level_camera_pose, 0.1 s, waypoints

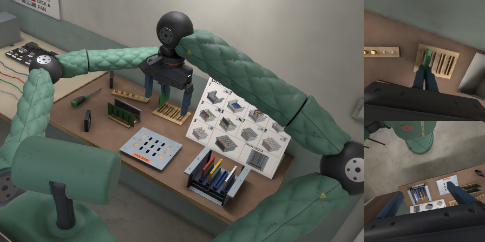R 28 551 785, 0 100 0, -83 0 56, 110. L 39 926 1392, 6 99 10, 89 -1 -45, 6. Base. Camera 1034, 8 61 79, 99 -13 0
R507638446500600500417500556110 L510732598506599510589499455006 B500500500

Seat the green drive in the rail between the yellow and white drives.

L513721592505599511589500455000 B500500501
